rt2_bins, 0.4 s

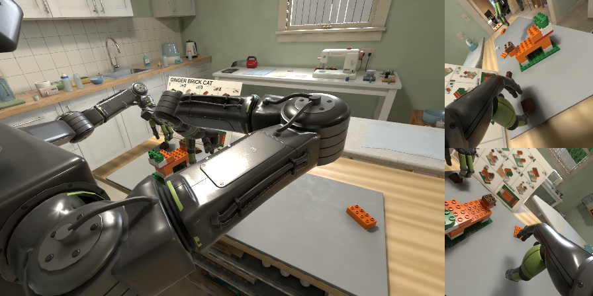R 429 -53 137, 1 -3 -100, 99 10 1, 77, tips 15 1 124, 24 93 126, 6 93 125, -10 40 66, -21 39 59. L 577 284 58, -1 -3 -100, 1 100 -3, 46, tips 15 -16 124, 24 -77 125, 6 -77 125, -10 -40 66, -22 -39 59. Base. Camera 0 -407 490, 72 47 -51, 52 -86 -6

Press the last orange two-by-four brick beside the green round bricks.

0 144 52 117 129 127 160 51 128 128 128 128 128 128 128 128 128 128 128 128 128 128 128 128 127 128 128 128 128 133 128 128 128 128 128 128 128 128 128 128 128 128 128 128 128 128 128 128
